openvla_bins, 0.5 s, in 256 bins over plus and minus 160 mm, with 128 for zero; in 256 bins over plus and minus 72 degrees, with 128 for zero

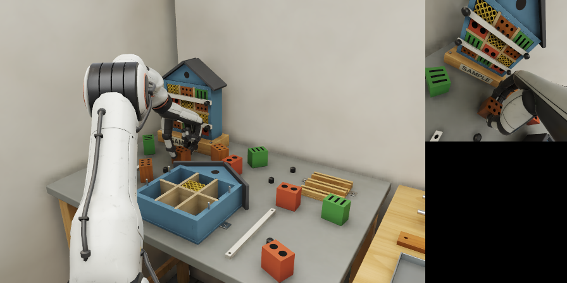R -105 30 1232, 1 92 39, 73 -28 63, 35, tips 21 36 176, 34 92 178, 9 92 178, -14 57 85, -30 57 77. Base. Camera 1384, -2 -92 -39

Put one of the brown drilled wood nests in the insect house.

128 121 125 128 128 128 37 128 128 128 128 128 128 128 128 128 127 130 125 128 129 126 128 128 128
